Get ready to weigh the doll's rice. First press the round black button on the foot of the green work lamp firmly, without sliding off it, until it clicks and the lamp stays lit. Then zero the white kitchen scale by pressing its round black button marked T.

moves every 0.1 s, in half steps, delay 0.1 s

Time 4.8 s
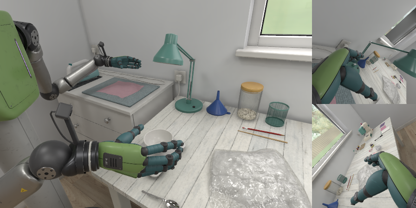C529 R499572335562519576577502436096t515488623i521606624m504606625r487607622l472604602e376604301 L461575500560515421420501440096t515512623i521394624m504394625r487393622l472396602e347598477

hold
Rt507504501i500503499m500501500
Rt537527501i501509496m500509499r500504499
Rt557557487i503525486m500522495r499513495l497504497
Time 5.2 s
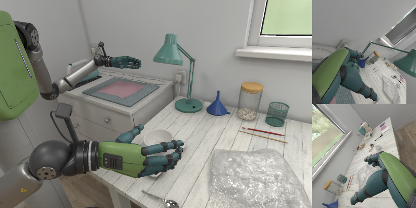C529 R499572335562519576577502436096t521491624i521607624m504607625r487607622l472604602e376604301 L461575500560515421420501440096t515512623i521394624m504394625r487393622l472396602e347598477

Rt548581466i505530479m500538483r497528485l494509493
Rt508585454i504527478m500534480r496530480l490516486
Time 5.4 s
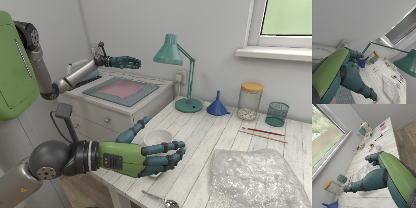C529 R499572335562519576577502436080t566528618i523622616m504624622r487616618l470606602e376604301 L461575500560515421420501440096t515512623i521394624m504394625r487393622l472396602e347598477

Rt485559465i503515485m501520484l491516485
Rt480529482i501505495m501508492r498509492l495507493
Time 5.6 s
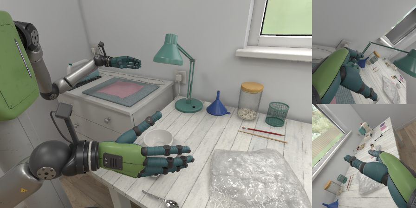C529 R499572335562519576577502436043t574585585i526638604m504648607r484638604l464615594e376604301 L461575500560515421420501440096t515512623i521394624m504394625r487393622l472396602e347598477

Rt489509496i499500500m500501499l498502497
Rt496494506i493476518m499480515r500489509l499498501
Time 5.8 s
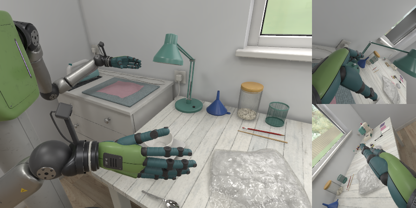C529 R499572335562519576577502436030t561601576i526639602m505652603r483643600l462619590e376604301 L461575500560515421420501440096t515512623i521394624m504394625r487393622l472396602e347598477

Rt493478512i491442526m499425519r502448521l502477512
Rt482465510i493422518m501400483r506409498l510438506
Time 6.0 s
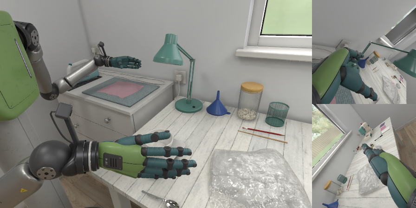C529 R499572335562519576577502436019t560597581i521625615m504637615r483634607l461616593e376604301 L461575500560515421420501440096t515512623i521394624m504394625r487393622l472396602e347598477

Rt467459499i498441505m503423454r507417458l515426475
Rt465456495i501467497m502469456r504455451l511452456
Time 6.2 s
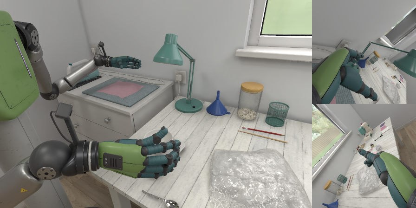C529 R499572335562519576577502436000t556589586i516571629m505557607r488564612l469569604e376604301 L461575500560515421420501440096t515512623i521394624m504394625r487393622l472396602e347598477

Rt469458495i500488498m501495480r502490471l507485468
Rt472459492i499493498r500499492l503499487
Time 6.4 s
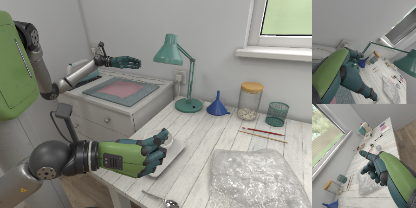C529 R499572335562519576577502436000t552587590i516560628m506544578r490540573l476538568e376604301 L461575500560515421420501440096t515512623i521394624m504394625r487393622l472396602e347598477

Rt474459490r500500495l501500495
Rt474459490i499494498 Lt507496501i500497499m500499500
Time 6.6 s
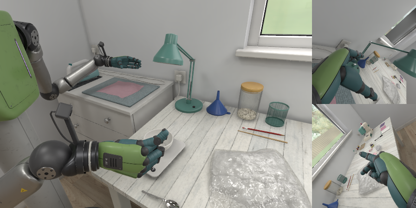C529 R499572335562519576577502436000t550587592i515559627m506544575r490540570l478538562e376604301 L461575500560515421420501440096t515512623i521394624m504394625r487393622l472396602e347598477

Rt486455484i498497499 Lt537474501i501491496m500491499r500496499
Rt489469495i498498499 Lt557443487i503475486m500478495r499487495l497496497
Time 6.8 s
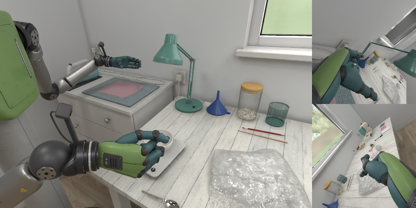C529 R499572335562519576577502436000t533563583i517549625m506544575r490540567l478538560e376604301 L461575500560515421420501440096t521509624i521393624m504393625r487393622l472396602e347598477

Rt493487500 Lt548419466i505470479m500462483r497472485l494491493
Rt493489500 Lt508414454i504473478m500466480r496470480l490484486
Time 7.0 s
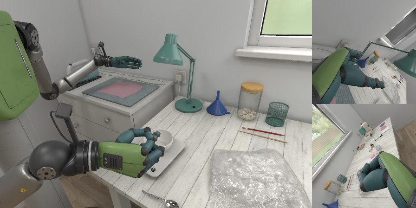C529 R499572335562519576577502436000t531554581i519540622m506544575r490540567l478538560e376604301 L461575500560515421420501440080t566473618i523378616m504376622r487383618l471394601e347598477

Rt494489501i496511503 Lt485441465i503485485m501479484l491484485
Ri495511504 Li501495495r498491492l495493493
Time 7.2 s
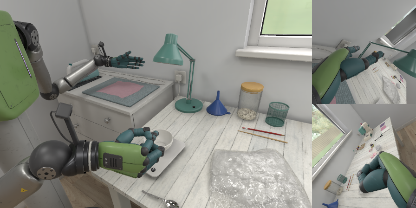C529 R499572335562519576577502436000t531553581i519539621m506544575r490540567l478538560e376604301 L461575500560515421420501440042t575414584i526362604m504352607r484362604l465385594e347598477

Rt494489501i495512504 Lt488492497i501497497m500500499l498498497
Rt495490502i495513501 Lt493502505i501506506m500530519r500512510l499502501
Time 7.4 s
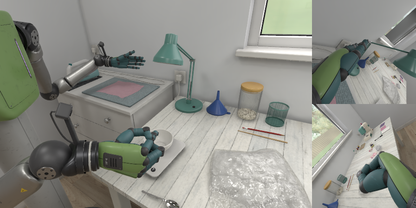C529 R499572335562519576577502436000t531553581i519538621m506544575r490540567l478538560e376604301 L461575500560515421420501440030t561400576i526361602m505348603r483357600l462381590e347598477

Rt495489502 Lt492511513i502518514m500585515r503557522l502526513
Rt496489502i494514502 Lt485517516i502525517m501604473r506597495l511566504
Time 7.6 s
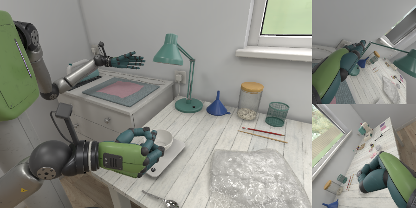C529 R499572335562519576577502436000t529549583i518542621m506544575r490540567l478538560e376604301 L461575500560515421420501440019t556401580i527364605m504369618r483366608l462384593e347598477

Rt498495500i497505501 Lt479518511i502515510m501572444r506586452l516576470
Ri497501500 Lt483510505i501511505r502543440l511547451
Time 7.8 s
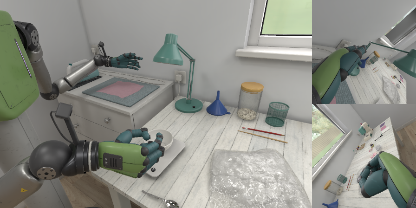C529 R499572335562519576577502436000t527543584i517550622m506544575r490540567l478538560e376604301 L461575500560515421420501440000t546412592i529381617m505451601r489441611l470434603e347598477

Rt498500498 Lt492507503i500508503l507513465
Rt498501498 Lt498502500m500500493
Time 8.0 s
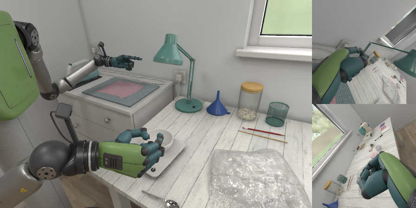C529 R499572335562519576577502436000t526541583i517551622m506544575r490540567l478538560e376604301 L461575500560515421420501440000t534419594i529386620m505460571r490464565l477464563e347598477

Rt498501499 Lt499503501m500499494l501499497
Rt497501499 L504504499t499502500r500499498l501500498
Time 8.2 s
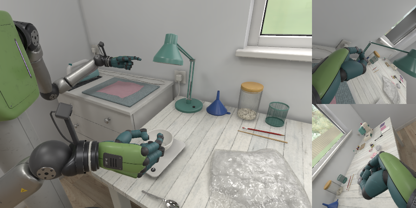C529 R499572335562519576577502436000t525542582i517551622m506544575r490540567l478538560e376604301 L461575500560515421420501440000t534420594i529390621m505460567r490463560l478464559e347598477

L510510496501500501500l500500498
Rt498501499 L520522493508500503500l500500498
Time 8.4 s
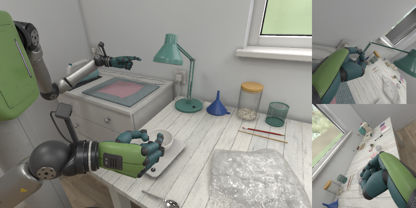C529 R499572335562519576577502436000t523542581i517551622m506544575r490540567l478538560e376604301 L462576500560515421420501440000t533422595i529390621m505459564r490463559l478463557e348598477

L533534489519500507500
L546542485526500511500l500499499
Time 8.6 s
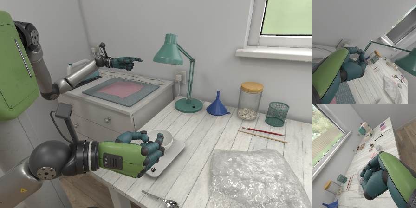C529 R499572335562519576577502436000t522543581i517551622m506544575r490540567l478538560e376604301 L464579499560520422420502440000t533422595i529390621m505459564r490462558l478463556e349598478

Rt500501500 L553544481530500513500l500499499
L558544480533500513500
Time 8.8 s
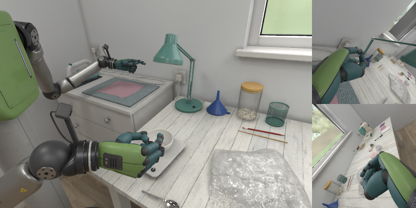C529 R499572335562519576577502436000t521543581i517551622m506544575r490540567l478538560e376604301 L470584497558531425420505440000t533422595i529390621m505459564r490462558l478463555e352598480

L561544478533500513500
L561544478533498513500
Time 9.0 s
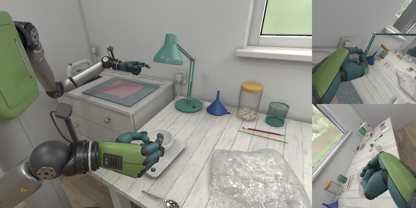C529 R499572335562519576577502436000t522544581i517551622m506544575r490540567l478538560e376604301 L476590495556543429419508442000t533422595i529390621m505459564r490462558l478462555e356597483

L562540479533498513500
L563540478532500514500
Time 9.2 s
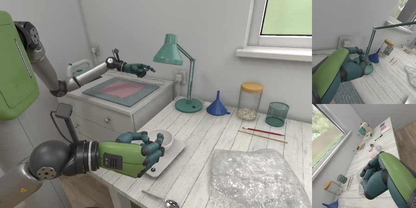C529 R499572335562519576577502436000t522544581i517551622m506544575r490540567l478538560e376604302 L483595493554554435419512442000t533422595i529390621m505459564r490462558l478462555e362597484

L563540478532500514500
L562538476533498513500
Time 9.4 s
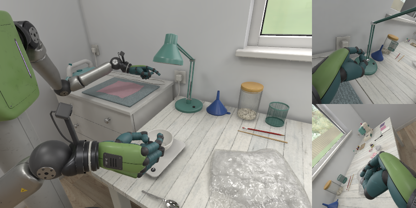C529 R499572335562519576577502436000t522544581i517551622m506544575r490540567l478538560e376604302 L490600491550565442418514444000t533422595i529390621m505459564r490462558l478462555e368596485

L562538476533498513500
L562538476533500513500
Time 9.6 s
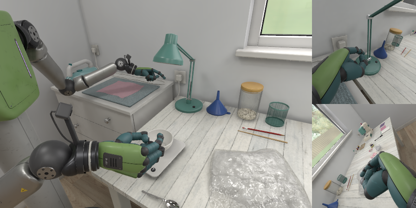C529 R499572335562519576577502436000t522544581i517551622m506544575r490540567l478538560e376604302 L496604489547574451418517446000t533422595i529390621m505459564r490462558l478462555e375597483

L562540476533500513500
L562540476533498513500
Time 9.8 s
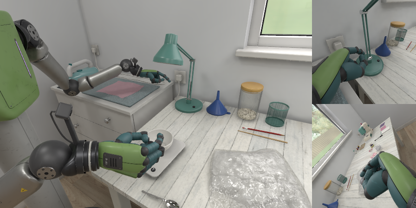C529 R499572335562519576577502436000t522544581i517551622m506544575r490540567l478538560e376604302 L503609487542582461416519449000t533422595i529390621m505459564r490462558l478462555e382596481

L564540475533498513500
L564538475535500515500
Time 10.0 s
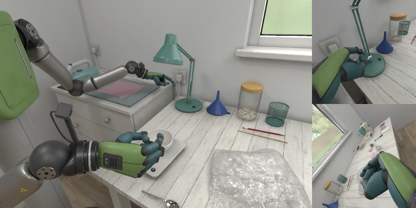C529 R499572335562519576577502436000t522544581i517551622m506544575r490540567l478538560e376604302 L510614484538588471416521451000t533422595i529390621m505459564r490462558l478462555e390596478

L564540475535500515500
L562540476533500513500
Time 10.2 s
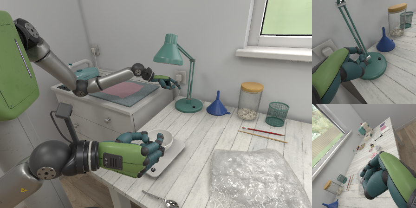C529 R499572335562519576577502436000t522544581i517551622m506544575r490540567l478538560e376604302 L517618482533593483414522454000t533422595i529390621m505459564r490462558l478462555e398595474

L562542473533500513500
L558540475529500511500
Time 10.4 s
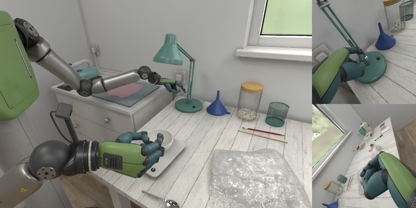C529 R499572335562519576577502436000t522544581i517551622m506544575r490540567l478538560e376604302 L524623480528596495413523457000t533422595i529390621m505459564r490462558l478462555e406593470

L551536479524500508500
L539530484515500505500
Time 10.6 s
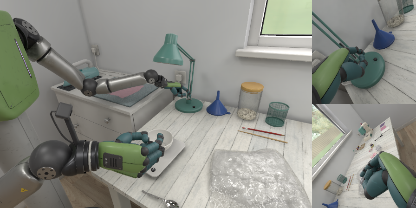C529 R499572335562519576577502436000t522544581i517551622m506544575r490540567l478538560e376604302 L530627478524597505412524460000t533422595i529390621m505459564r490462558l478462555e413590466

L526520487
L513510494e513490499
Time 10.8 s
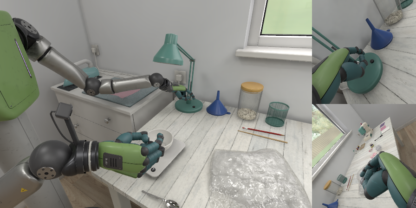C529 R499572335562519576577502436000t522544581i517551622m506544575r490540567l478538560e376604302 L533630477522597509411524461000t533422595i529390621m505459564r490462558l478462555e416589463

hold
hold
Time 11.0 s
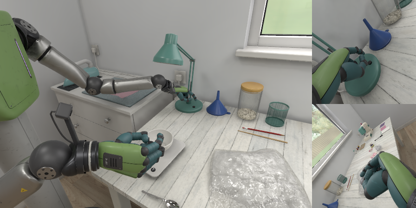C529 R499572335562519576577502436000t522544581i517551622m506544575r490540567l478538560e376604301 L534631476522597510411524461000t533422595i529390621m505459564r490462558l478462555e417588464

L500500500500500500500
L500500500
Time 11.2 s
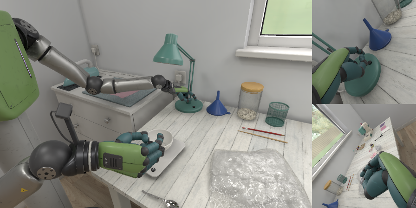C529 R499572335562519576577502436000t522544581i517551622m506544575r490540567l478538560e376604301 L534631476522597510411524461000t533422595i529390621m505459564r490462558l478462555e417588464

L497506500
L493516501
L490526501
